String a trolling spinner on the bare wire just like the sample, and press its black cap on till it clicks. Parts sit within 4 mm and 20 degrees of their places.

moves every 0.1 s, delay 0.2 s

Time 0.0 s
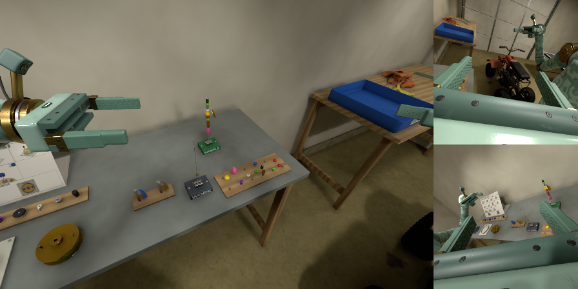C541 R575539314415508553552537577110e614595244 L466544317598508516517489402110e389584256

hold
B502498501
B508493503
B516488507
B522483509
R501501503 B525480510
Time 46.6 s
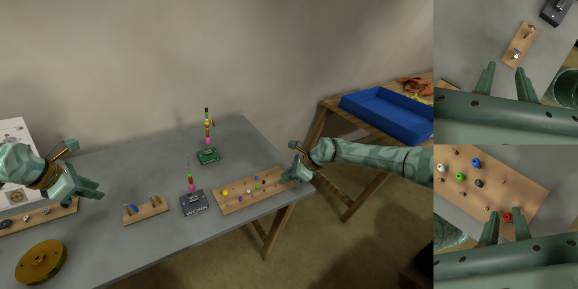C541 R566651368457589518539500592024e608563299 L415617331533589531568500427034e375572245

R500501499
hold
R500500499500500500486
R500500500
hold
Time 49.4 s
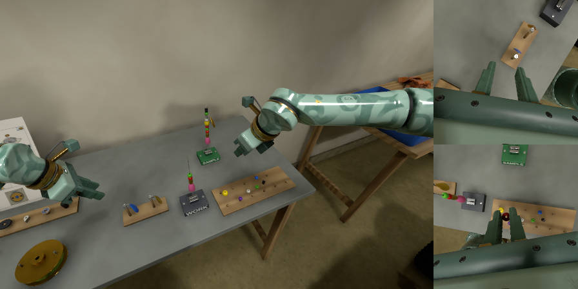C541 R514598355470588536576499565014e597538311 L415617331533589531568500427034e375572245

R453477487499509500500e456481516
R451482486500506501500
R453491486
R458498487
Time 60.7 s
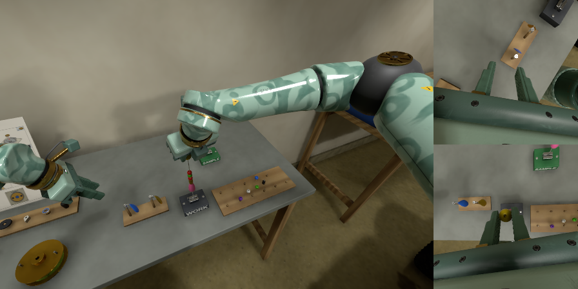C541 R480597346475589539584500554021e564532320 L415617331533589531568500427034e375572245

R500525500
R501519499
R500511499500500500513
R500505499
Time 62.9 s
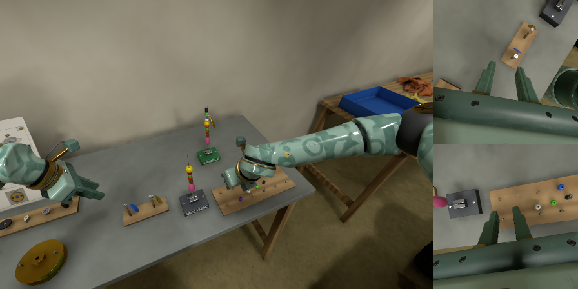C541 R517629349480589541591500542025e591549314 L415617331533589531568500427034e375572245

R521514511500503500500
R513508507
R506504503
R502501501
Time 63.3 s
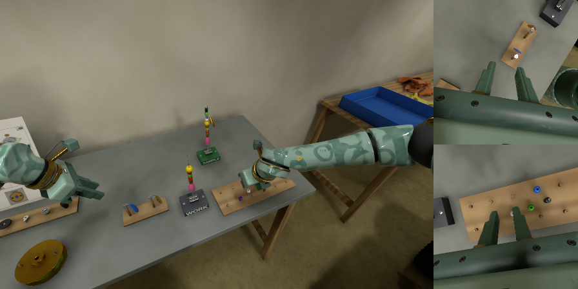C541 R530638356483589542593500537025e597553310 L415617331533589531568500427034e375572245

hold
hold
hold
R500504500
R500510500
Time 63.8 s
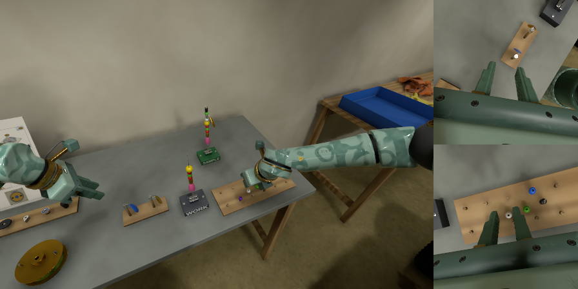C541 R531639357483589542593500537025e597553310 L415617331533589531568500427034e375572245

R500518499
R501523499
R501521500500501500500e493510501
R501515500
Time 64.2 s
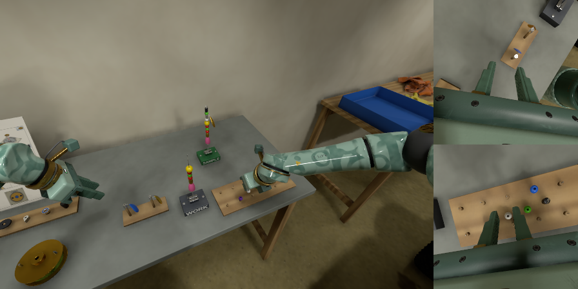C541 R531646357484589541593500537025e596558310 L415617331533589531568500427034e375572245

R500511500
R500508499
R500504500
hold
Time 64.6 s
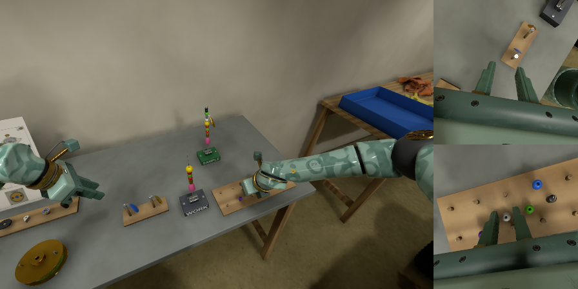C541 R531651357484589542593500536025e594560310 L415617331533589531568500427034e375572245

hold
R500499499500500500485
hold
hold
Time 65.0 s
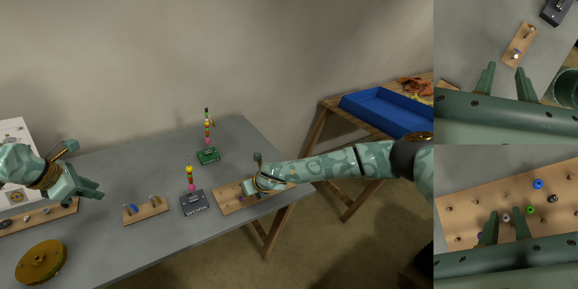C541 R531652357484589542593500536017e594561310 L415617331533589531568500427034e375572245

hold
hold
R500500500501500500495
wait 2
R501494499
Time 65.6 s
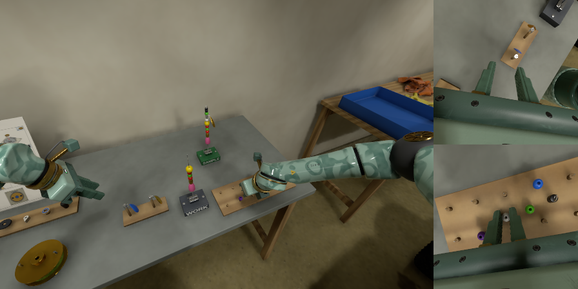C541 R531652357484589542593500536014e594561310 L415617331533589531568500427034e375572245

R500487499
R499475500
R497465499
R489456497499498500500e503473504
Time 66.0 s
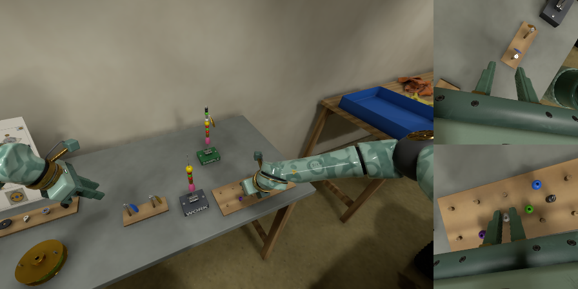C541 R531650357484589543593500536014e595559310 L415617331533589531568500427034e375572245

R482453495499496500500e498471506
R476453494500495500500
R473453494500495500500
R472454494500495500500
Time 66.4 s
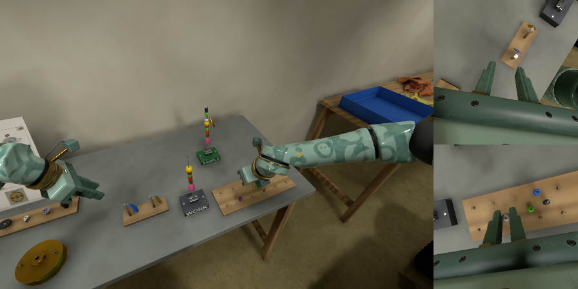C541 R526630356482589542592500539014e596547311 L415617331533589531568500427034e375572245

R473455493500495499500
R472455493500495500500e486473506
R471455493500495500500
R469457493500494500500
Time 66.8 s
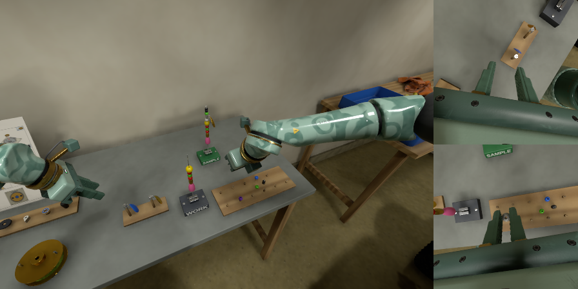C541 R514611353480589541589500546014e590536314 L415617331533589531568500427034e375572245

R466460492500494500500
R461466491500495500500
R458473490
R457484490500499500500
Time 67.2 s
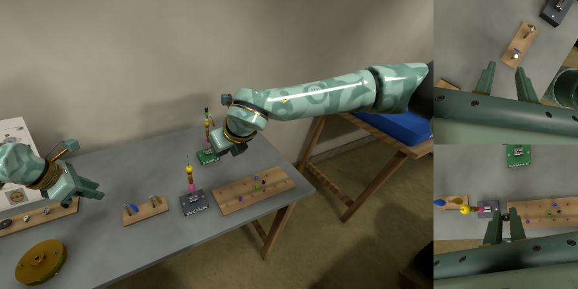C541 R502595351477589539585500552014e584529316 L415617331533589531568500427034e375572245

R461494492
R472500494
R483501496
R493501498
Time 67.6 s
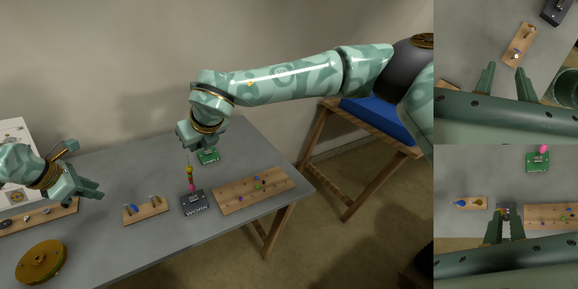C541 R483588347476589538584499554014e566525319 L415617331533589531568500427034e375572245

hold
R500500499
hold
hold
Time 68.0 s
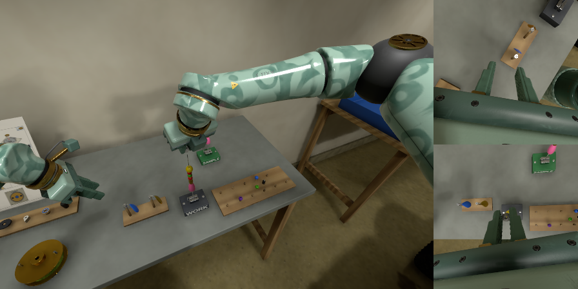C541 R480588346476589538584500554014e564525319 L415617331533589531568500427034e375572245

R501502500
R501504500
R500505500
R500505499
R500506499
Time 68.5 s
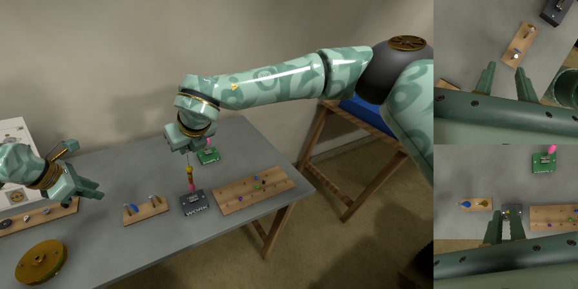C541 R480589346476589538584500554014e564526320 L415617331533589531568500427034e375572245

R501506500
R501505500
R500504500
R500503499
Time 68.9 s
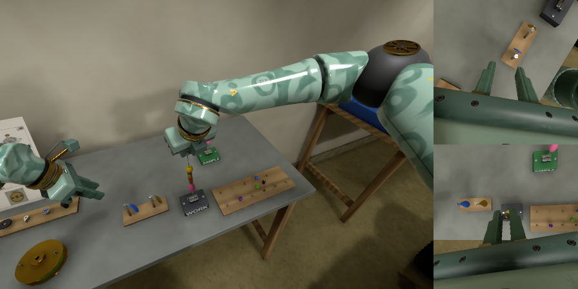C541 R480592346476589538584500554014e564528320 L415617331533589531568500427034e375572245

hold
hold
hold
R500504500
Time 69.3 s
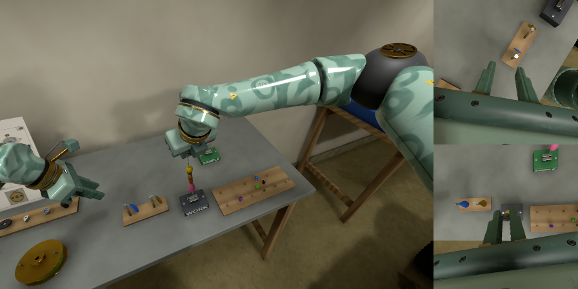C541 R480593346476589538584500554014e564528320 L415617331533589531568500427034e375572245

R500509500
R500517499e497506501
R500522500
R500520500
R501514499500500500513
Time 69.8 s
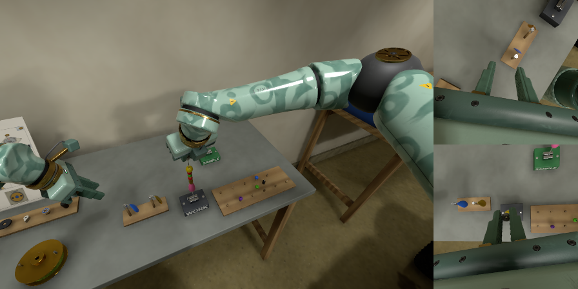C541 R480598346476589538584500554014e563531320 L415617331533589531568500427034e375572245

hold
hold
R500500500
R500500500
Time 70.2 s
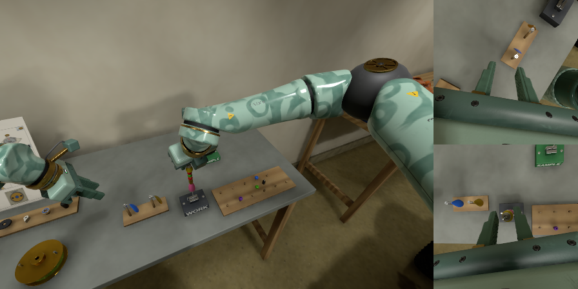C541 R480603346476589538584500554027e562534321 L415617331533589531568500427034e375572245

hold
hold
R503499495 L505500501500501500506
R508499489 L511502502500503500500
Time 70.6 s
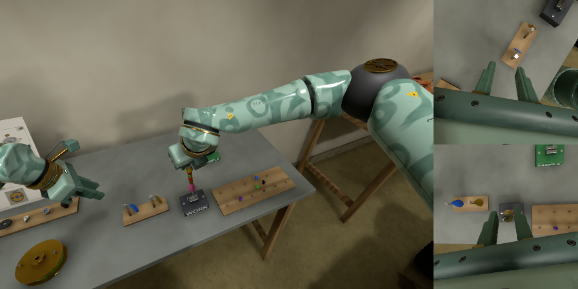C541 R480604346476589538584500554027e562534321 L415617331533589531568500427034e375572245

R517502482 L521505505500506500500
R525505478500500500497 L530507508499508500500
R535513486500502500500 L539509511499510501500
R542520499499505500500 L544511512500512501500e523511527
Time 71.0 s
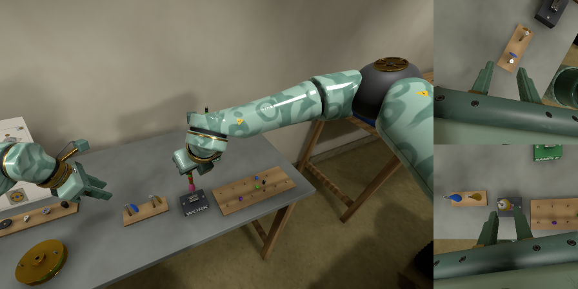C541 R485604341476589538584500554026e566533320 L421619333535589529564500423040e377573248

R543526511499506500500 L541510512500512501500
R541527518500506500500 L535508510500510501500
R541527521500506500500 L524505506500506500500
R541527522500506500500e527512490 L515503503500504500500
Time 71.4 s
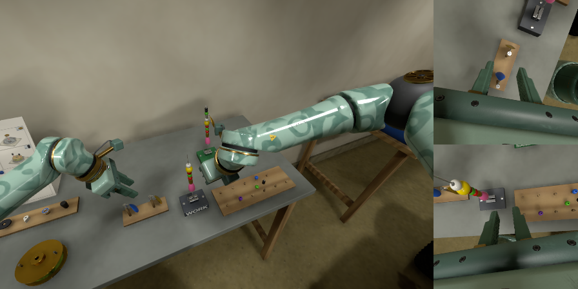C541 R502613341478589539587500549024e579537318 L438623338538590522550500413040e386577259

R540527521501506500500 L507501501
R540527521501506500500
R540527522500506500500
R540526521500505500500
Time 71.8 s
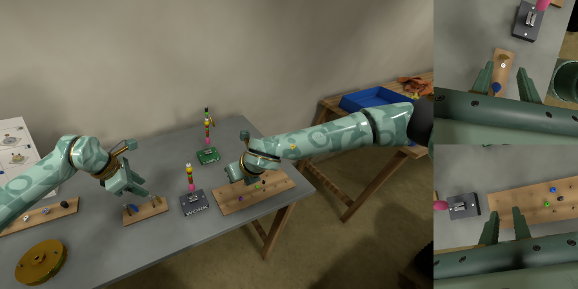C541 R519625350481589541591500541024e591543314 L443624339539590519545500411040e390577264

R536523519500505500500
R531520516501505500500e510506493
R522514512e505504496
R514509507500502500500
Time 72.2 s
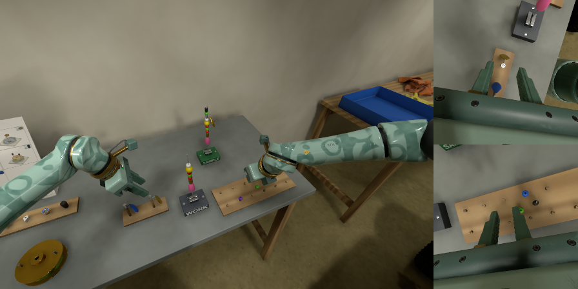C541 R535635359484589543594500534024e599549309 L443624339539590520545500411040e390577264

R506504503
hold
hold
hold
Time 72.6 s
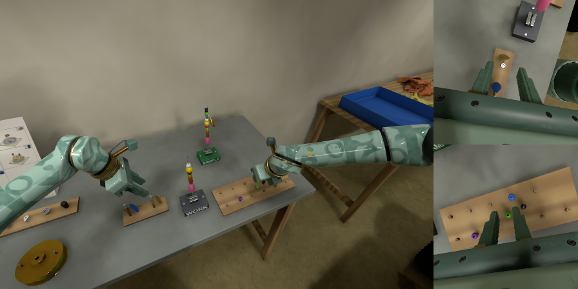C541 R540639361485589543595500531024e601551308 L443625339539590520545500411040e390577264

hold
L502505501500500500485
L503512502
L505520502
L505525503
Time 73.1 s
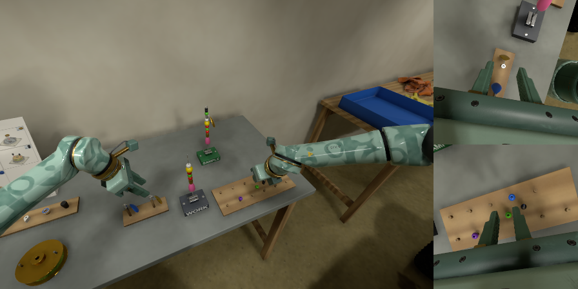C541 R540639361486589543595500531024e601551308 L444626340539590520545500411027e391578264

L504523502
L501519500
L500513499
L500510499
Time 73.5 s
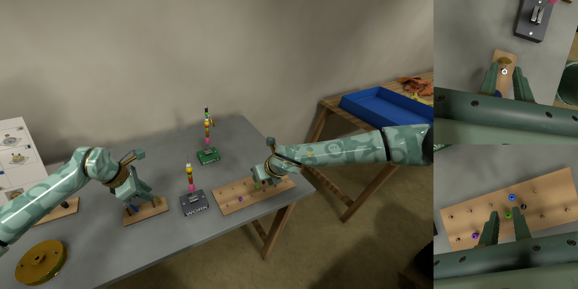C541 R540639361486589543595500531024e601551308 L445636341539590519545499411025e394582264

L500505500
hold
hold
L500499499501500500481
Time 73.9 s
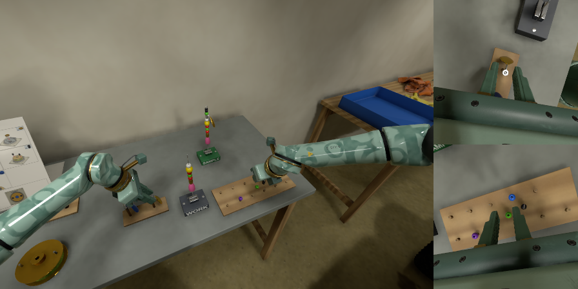C541 R540639361486589543595500531024e601551308 L446639341539590519545500411025e396583264

hold
hold
hold
hold
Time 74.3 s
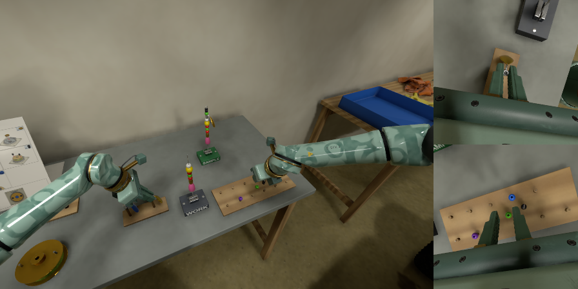C541 R540639361486589543595500531024e601551308 L446639341539590520545500411009e395583264

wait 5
L500493499
L500486499
L501473499
L502463499
L504454501e494483508
L508449503500501500500e497481512
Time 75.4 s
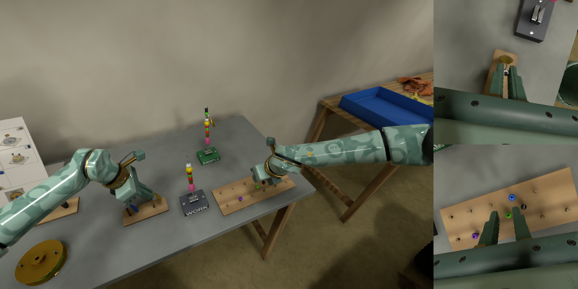C541 R540639361486589543595500531024e601551308 L446634340539590520545500411009e394581264

L513447504499503500500e501478516
L517448505500503500500
L522449507500503499500
L525453508500503499500
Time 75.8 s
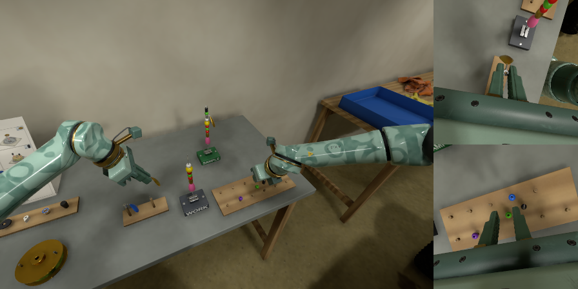C541 R540639361486589543595500531024e601551308 L449613342539590519544500410009e392573269

L531458511500503500500
L536466513500502500500
L539479514
L538491513500501500500
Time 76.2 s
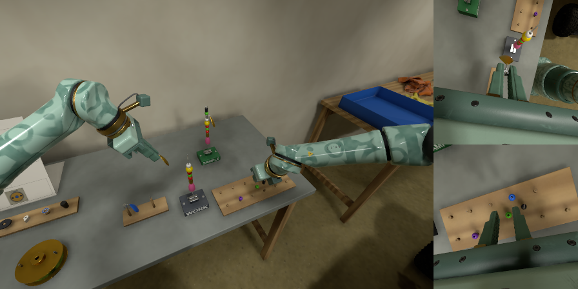C541 R540639361486589543595500531024e601551308 L460593345540590518540500408009e398562278

L528499510
L517501506
L507501503
hold
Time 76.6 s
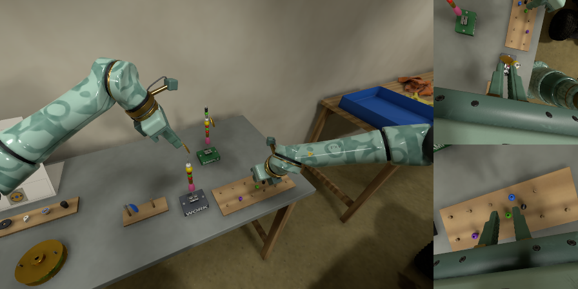C541 R540639361486589543595500531024e601551308 L474588351540590517539500408009e409557286

hold
L500499499
hold
hold
L502500497
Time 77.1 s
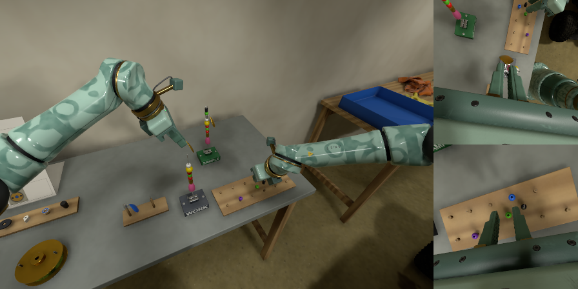C541 R540639361486589543595500531024e601551308 L476588352541590517539500408009e411557287

L504501493
L507502488
L509502485e499509497
L508502487
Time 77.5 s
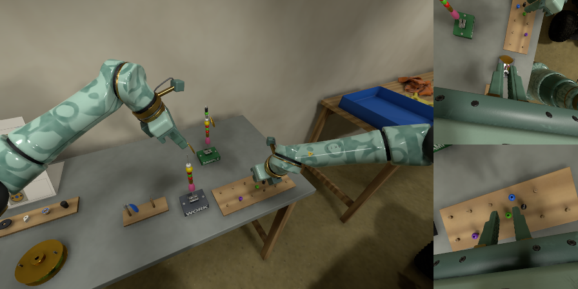C541 R540639361486589543595500531024e601551308 L477589350541590517539500408009e411558287

L506502491
L503501495
hold
hold
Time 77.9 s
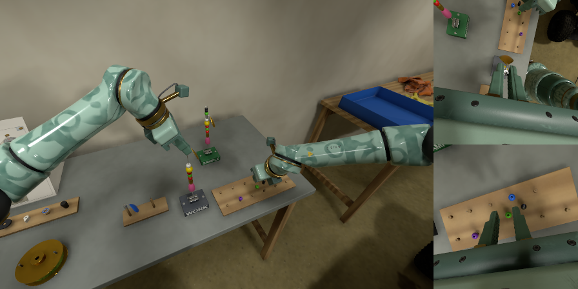C541 R540639361485589543595500531024e601551308 L480590345541590517539500408009e410561286

hold
L500502499
L500504499
L500506500
L500505500
L500505499
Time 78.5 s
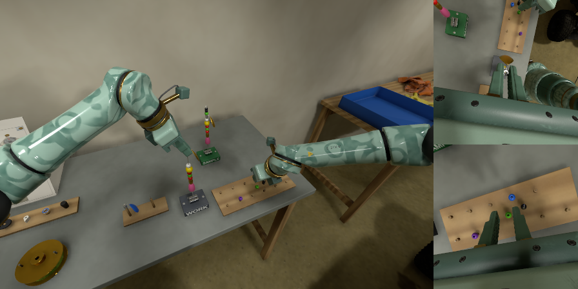C541 R540639361486589543595500531024e601551308 L481591345541590517539500408009e410561285

L500505499
hold
hold
hold
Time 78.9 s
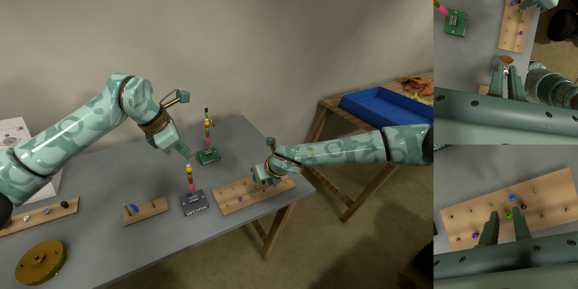C541 R540639361486589543595500531024e601551308 L481593345541590517539500408009e410563285

L500503500
L500507500
L500512499
L499516499
